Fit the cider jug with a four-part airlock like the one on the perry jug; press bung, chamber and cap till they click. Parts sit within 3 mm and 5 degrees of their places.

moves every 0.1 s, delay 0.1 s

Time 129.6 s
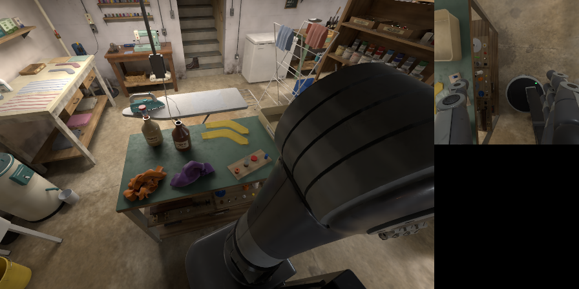C546 R628625312518595524517521404152t500408676i530590678m500590678r470590678e527521277

hold
Ri500503499r500503499
Ri500513494r500513494
Ri500520490r500520490
Ri500528483r500528483
Ri500522485r500522485
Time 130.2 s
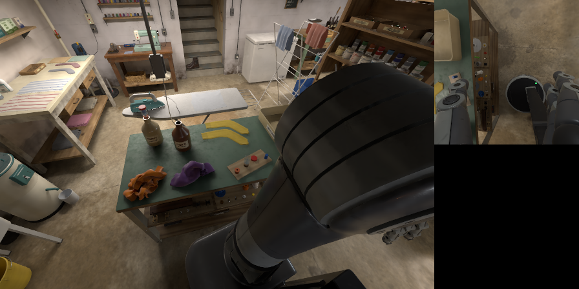C546 R628625312518595524517521404152t500408676i530601673m500590678r470601673e527521277

Ri500512491r500512491
Ri500506494r500506494
hold
Rt500501500m500499500
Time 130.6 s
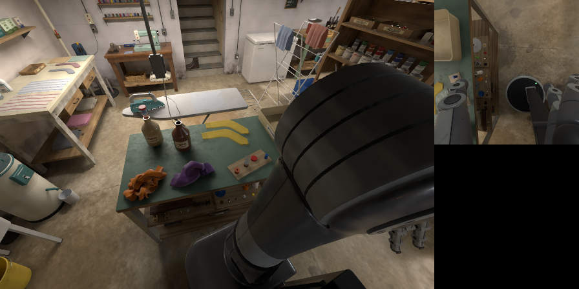C546 R628625312518595524517521404152t500407676i530622660m500590678r470622660e527521277

R498502505500499500500t500509500m500491500
R495506514500496499500t500512500m500488500
R490511526500493498500t500511500m500489500
R486515536501491497500t500509499m500490499
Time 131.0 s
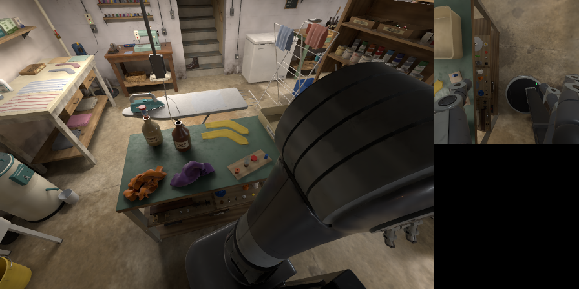C546 R627627316518595525521521405140t500417677i530619662m500580679r470619662e527521278

R483517542501489496500t500507499m500489499
R481518544501488496500t500507500m500489500
R478519544502488496500t500506500m500488500
R476520543502488496500t500507500m500487500
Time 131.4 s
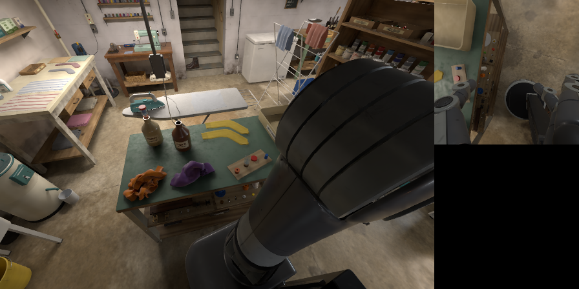C546 R619635335518594528538520410118t500425676i530619662m500567678r470619662e528521280

R474520541501487496500t500508500m500488500
R473520541501487496500t500508500m500488500
R472521540502487496500t500509500m500488498
R469521538502487496500t500509499m500488493
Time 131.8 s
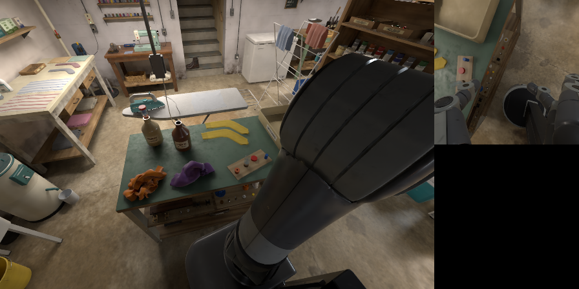C546 R608644353518593533556518419096t500433676i530619662m500552678r470619662e530521284

R467520536502487495500t500510500m500488488
R466520535502487495500t500510500m500488485
R464521533502487496500t500510500m500496493
R463521531502487496500t500510499m500497494
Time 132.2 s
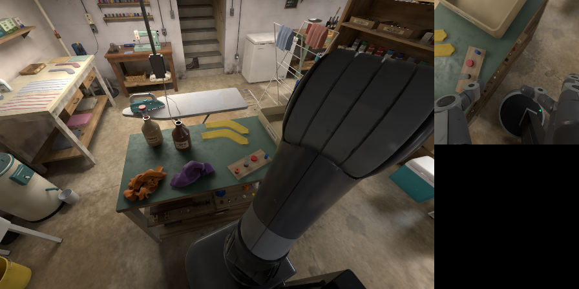C546 R595652367517591537571515431072t500442676i530619662m500537666r470619662e532522290

R461521529501487496500t500511492m500499497
R459520528501487496500t500512487m500498497
R458519526502487496500t500512484
R457519524502487496500t500510493i500505496m500495498r500505496
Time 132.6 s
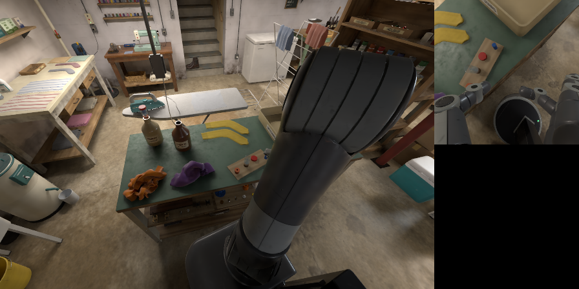C546 R576663382514589542585510449052t500458668i530619662m500534660r470619662e534523299

R456519522502487497500t500508502i500502498m500487495r500502498
R455519520501487497500t500498502i500505495m500501500r500505495
R452519520501487497500t500499496
R451518519502487497500i500505496r500505496
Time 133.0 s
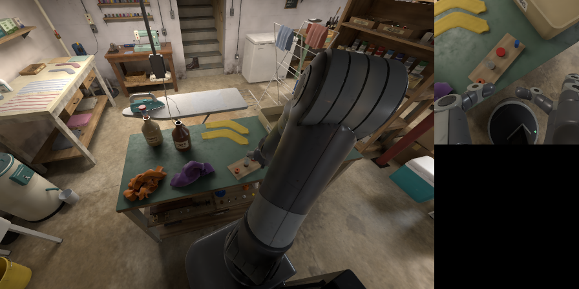C546 R556672391511588546594506466040t500465664i530619662m500528658r470619662e541526307

R453517515502488497500m500503501
R457517512501489497500
R464514510501491497500i500504496r500504496
R474510507501494498500
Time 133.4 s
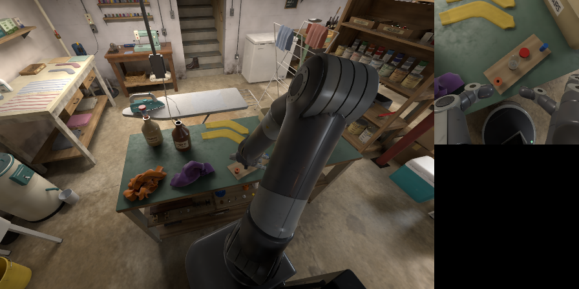C546 R539679397508587548598502482045t500465658i530622660m500533660r470622660e545531319

R485505503501497500500i500503497r500503497
Ri500505496r500505496
Ri500503497r500503497
Ri500503497r500503497
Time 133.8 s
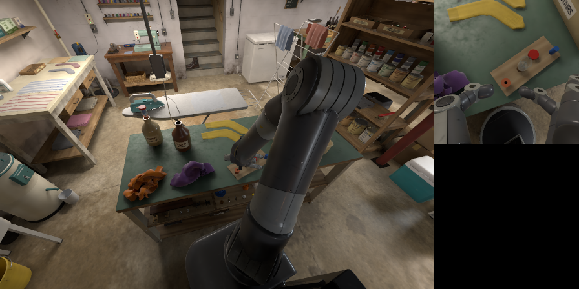C546 R531682399506587550599500487046t500464658i530624658m500533660r470624658e545534324

R500500500i500501499r500501499
R500506503
R501515507
R502526511
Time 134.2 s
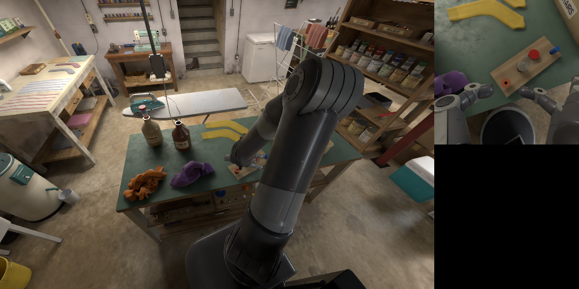C546 R532684400506587550599500488046t500464658i530625656m500533660r470625656e546535325

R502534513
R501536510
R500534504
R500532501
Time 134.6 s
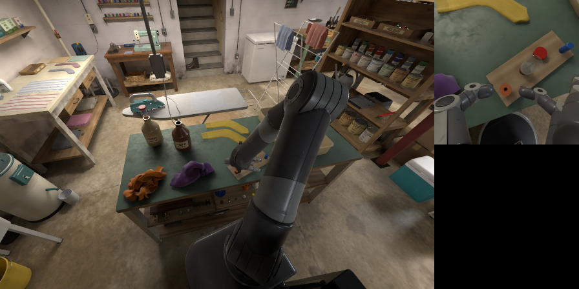C546 R532698404506587549599500488046t500464658i530625657m500533660r470625657e554547338

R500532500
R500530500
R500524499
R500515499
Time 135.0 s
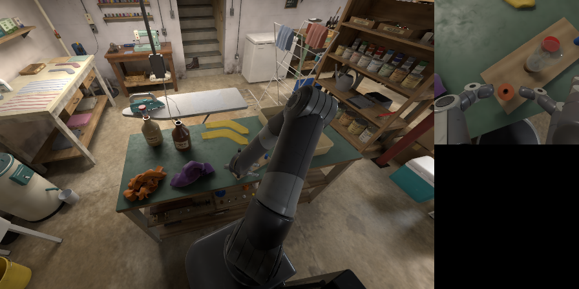C546 R532712404506587549599500488046t500464658i530625657m500533660r470625657e561560348

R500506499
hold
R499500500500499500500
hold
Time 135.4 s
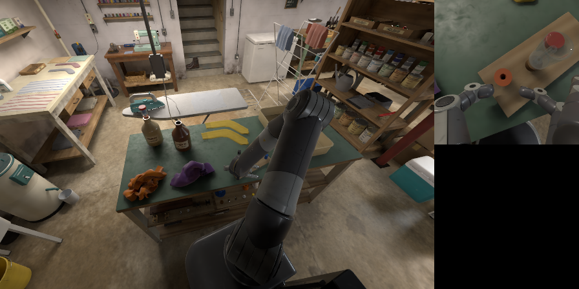C546 R532715404506587550599500487046t500464658i530625657m500533660r470625657e563564351

R500500500
R500500501500502500500
R498499504500505500500
R497500507500509500500
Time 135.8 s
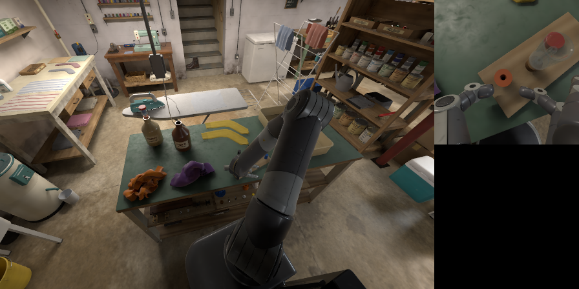C546 R532715405507587550599500486046t500464658i530625657m500533660r470625657e562564351

R497500511500512499500
R498500512500514499500
R498499510500515500500
R500499508500512500500e487501506
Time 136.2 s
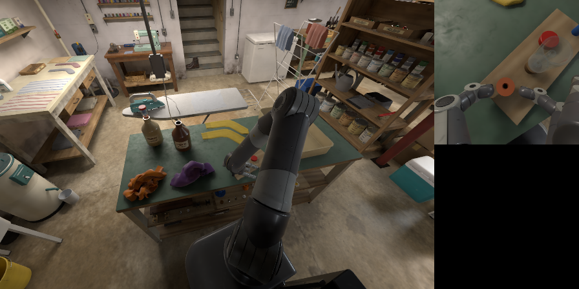C546 R531715409515586548596500470046t500464658i530625657m500533660r470625657e555564354

R501500506500508500500e492502504
R501500503500505499500e494501503
hold
R499499500500500500500
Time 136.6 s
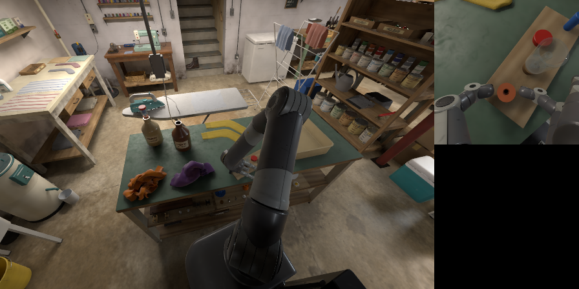C546 R531714411522586545590500457046t500464658i530625657m500533660r470625657e551565356

R500500500
Rm500499500
Rt500508499m500491500
Rt500510499m500488500
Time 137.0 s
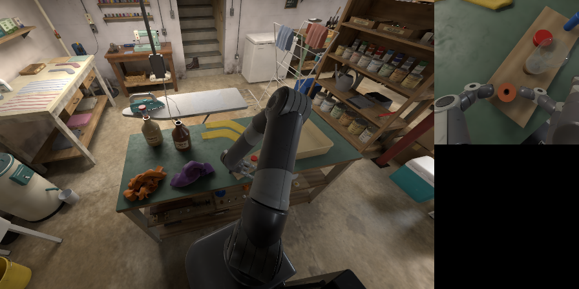C546 R531714411521587545590500457045t500464658i530625657m500533660r470625657e551565357

Rt500507500
Rt500504500m500495500
Rt500499500i500499501m500498499r500499501
Rt500502498i500494505m500494496r500494505
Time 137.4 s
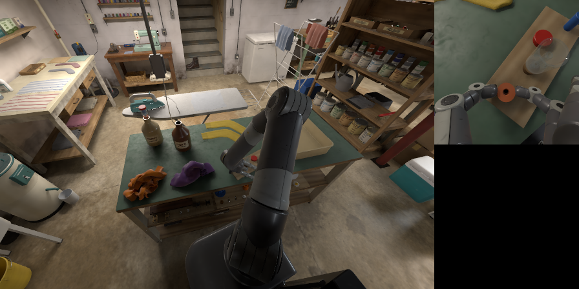C546 R531714411521587545590500457030t500471658i530625657m500524661r470625657e551565357

Rt500505497i500493506m500489494r500493506
Ri500493506r500493506
Rt500507497i500492506m500489496r500492506
Ri500492506r500492506
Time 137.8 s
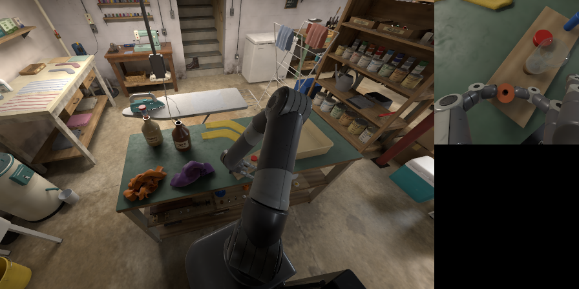C546 R531714411521587545590500457027t500471657i530618663m500522659r470618663e551565357

Rt500507498i500492506r500492506
Ri500492505r500492505
Ri500492505r500492505
R500494500i500493504r500493504
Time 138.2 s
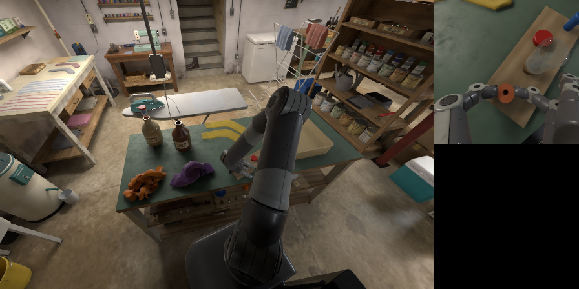C546 R531714411521587545590500457026t500472657i530608670m500522659r470608670e551565357

R500484500i500493504r500493504
R500471500
R499460499i500495502r500495502
R495454502e484462470
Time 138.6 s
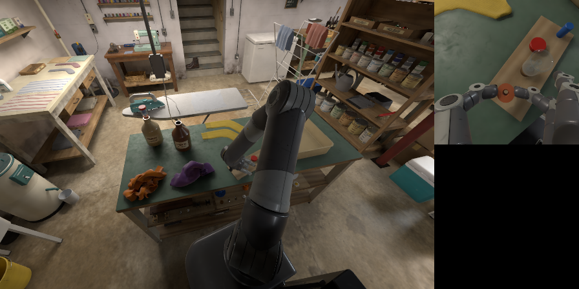C546 R531705411521586546590500457026t500472657i530601674m500522659r470601674e549558352

R488452506499498500500i500497501r500497501e481464469
R477458511499494500500i500496502r500496502e480472474
R465467516500490500500e482483484
R459475519500488500500e485492493
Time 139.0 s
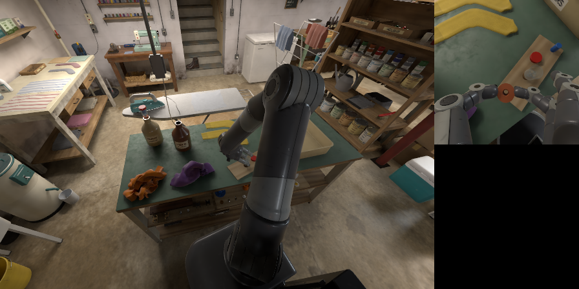C546 R524686415518587547593500463026t500472657i530596676m500522659r470596676e541543340

R458479521500487500500e488496498
R457481521500487500500e491499501
R457481521500487500500e493502503
R457481520500488500500e496503505
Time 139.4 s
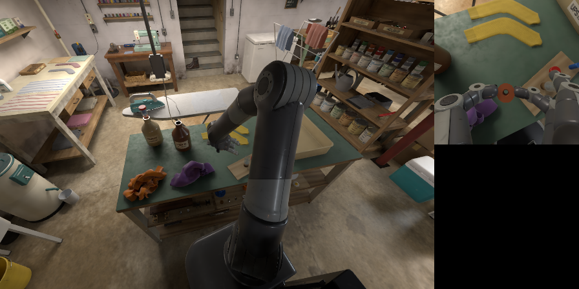C546 R507678423511586549598500479026t500472657i530594677m500522659r470594677e535541338

R457481520500488500500
R457481521500487501500
R457481521500487501500
R458481521500488500500
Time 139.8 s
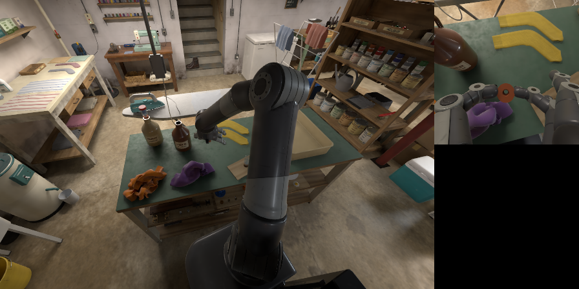C546 R485668433500587550600500501026t500472657i530594677m500522659r470594677e534543341

R456481521501488500500
R456481521501487501500
R457481520500487501500
R458481521500488501500
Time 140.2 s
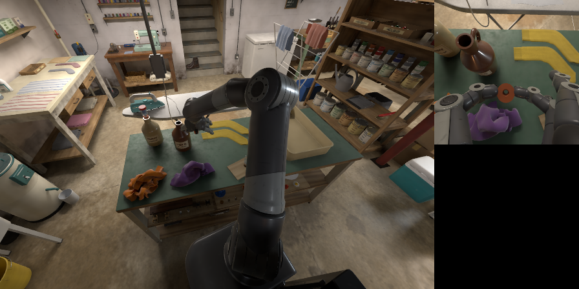C546 R466660442491587549598499520026t500472657i530594677m500522659r470594677e533549348

R457481521501488501500
R458486520501488500500
R462493518500489500500
R473503513500492501500
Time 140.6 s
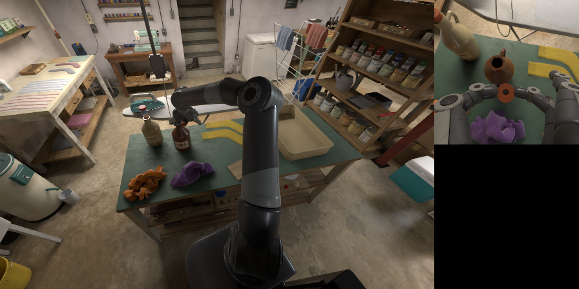C546 R447653451482587546593499538026t500472657i530594677m500522659r470594677e529558356

R488512507
R497512501
hold
hold
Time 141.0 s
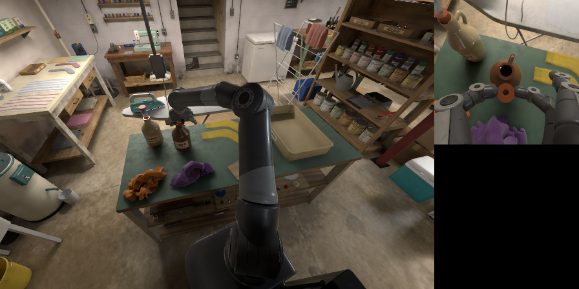C546 R442657454479587545591500542026t500472657i530594677m500522659r470594677e526565361

R501500500
hold
hold
R497501507
R493501515
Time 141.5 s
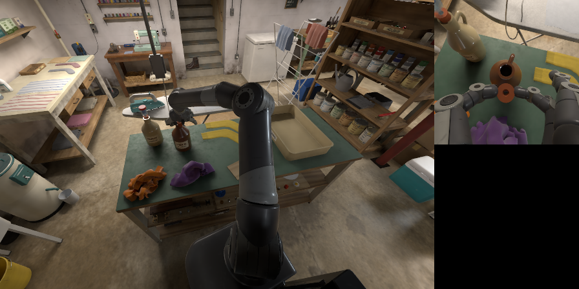C546 R442657454479587545591500542026t500472657i530594677m500522659r470594677e526564361

R490502520
R489502521
R491503518500500499500
R494505512
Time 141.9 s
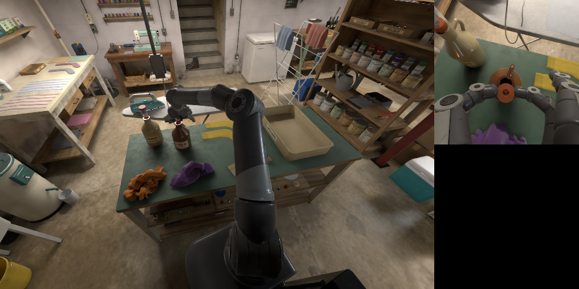C546 R438658462479587545591500542026t500472657i530594677m500522659r470594677e522572365

R497508506
R499509502
R500509500
R500509500
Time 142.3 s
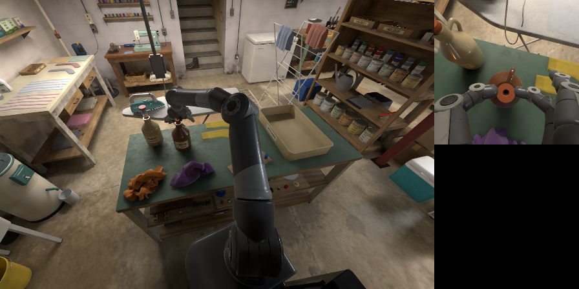C546 R436662465480587545591499542027t500472657i530594677m500523660r470594677e519576368

R501506500
hold
hold
R500499500
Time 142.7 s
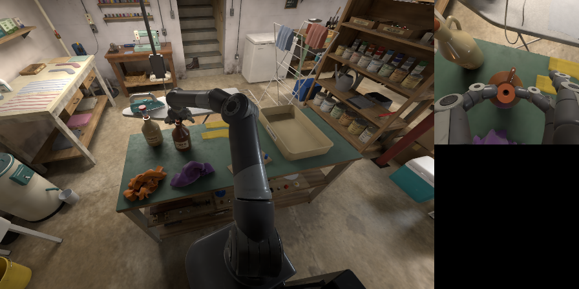C546 R436663465480587545591499542027t500472657i530594677m500522659r470594677e519577368

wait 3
Rt500504499m500493498
Rt500501500m500499500
Rt500499500m500501500
R500500501t500497500m500502500
Rt500496499m500503499
